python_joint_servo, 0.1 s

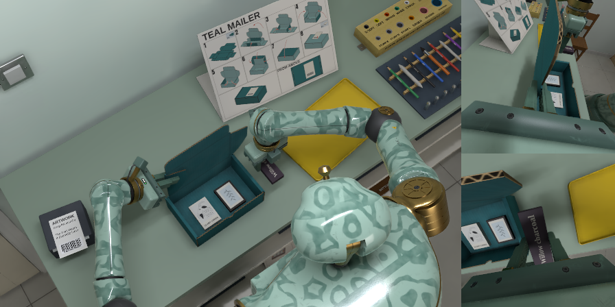R joints 61 33 -69 102 104 -120 102, 443 -150 111, 0 -1 -100, 1 -100 1, 40. L joints 49 32 -42 81 124 -84 -44, 522 97 173, 1 -84 -55, -100 1 -4, 6. Torso joints 384. Base. Camera -100 333 1570, 38 -26 -89, -57 -82 -1
right.servo_j([1.068, 0.581, -1.201, 1.783, 1.810, -2.088, 1.784])
right.gripper.move(0.040)
left.servo_j([0.855, 0.559, -0.741, 1.406, 2.166, -1.468, -0.761])
left.gripper.move(0.006)
torso.move(0.384)
base.move(0.000, 0.000, 0.000)

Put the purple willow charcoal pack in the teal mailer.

right.servo_j([1.089, 0.426, -1.215, 1.680, 1.792, -2.112, 1.831])
right.gripper.move(0.039)
left.servo_j([0.854, 0.557, -0.748, 1.400, 2.156, -1.470, -0.759])
